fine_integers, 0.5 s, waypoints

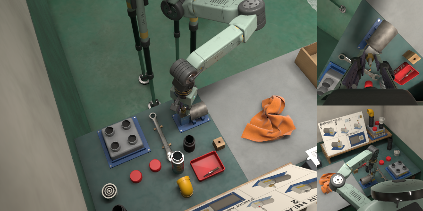R 664 -154 110, 0 0 -100, 76 65 0, 26. Camera 1213 -384 1184, -49 12 -87, 35 93 -7
66441,-15429,11012,13167,28497,-39,2558

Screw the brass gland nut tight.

66449,-15413,10948,-3661,31166,-19,2561
